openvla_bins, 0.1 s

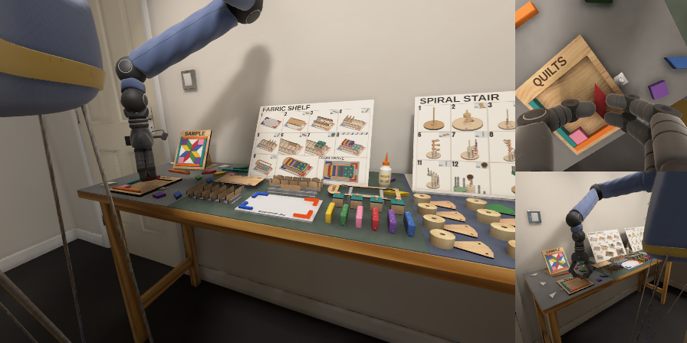R -385 23 819, 6 96 26, 41 22 -89, 13, tips 0 -20 159, 15 16 161, -15 16 160. Camera 254, -5 -96 -26

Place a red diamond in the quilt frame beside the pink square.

114 132 129 128 132 129 0 128 128 128 128 128 128 128 128 128
